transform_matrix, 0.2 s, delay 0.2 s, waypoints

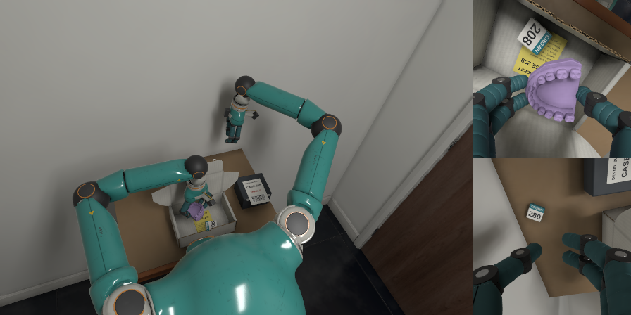R 517 -296 230, 6 14 -99, -95 32 -1, 22, tips 0 -20 145, 12 19 147, -12 19 146. L 344 -69 117, 1 0 -100, -28 96 0, 50, tips 0 34 145, 12 -33 146, -12 -32 147. Base. Camera -195 189 1067, 54 -40 -74, -51 -86 10
right matrix: -0.319 -0.946 0.056 0.517 -0.935 0.324 0.143 -0.296 -0.153 -0.007 -0.988 0.230; gripper: 0.022; thumb: 0.000 -0.020 0.145; index: 0.012 0.019 0.147; middle: -0.012 0.019 0.146
left matrix: -0.961 -0.275 0.005 0.344 -0.275 0.961 0.005 -0.069 -0.006 0.003 -1.000 0.117; gripper: 0.050; thumb: 0.000 0.034 0.145; index: 0.012 -0.033 0.146; middle: -0.012 -0.032 0.147
base: 0.000 0.000 0.000

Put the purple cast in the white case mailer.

right matrix: -0.324 -0.945 0.055 0.518 -0.933 0.328 0.149 -0.296 -0.158 -0.003 -0.987 0.230; thumb: 0.000 -0.021 0.146; index: 0.012 0.019 0.146
left matrix: -0.961 -0.277 0.006 0.343 -0.277 0.961 0.002 -0.069 -0.006 0.000 -1.000 0.067; gripper: 0.036; thumb: 0.000 0.025 0.143; index: 0.012 -0.026 0.145; middle: -0.012 -0.024 0.145
